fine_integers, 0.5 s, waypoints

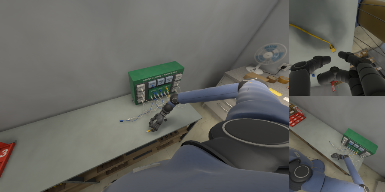R 464 -249 64, -11 66 -74, -90 24 35, 0, tips 0 -28 170, 15 13 178, -15 -25 119. Base. Head -24 47. Camera 128 -41 927, 62 -27 -73, -40 -92 0
46443,-24886,6354,-14985,22212,9429,0,0,-2820,16984,1517,1279,17811,-1517,-2537,11924,0,0,0,-4121,8187

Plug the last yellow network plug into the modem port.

46156,-23982,2583,-14503,22502,9323,20,0,-2814,16988,1517,1284,17806,-1517,-2536,11938,7,-2,1,-4113,8189
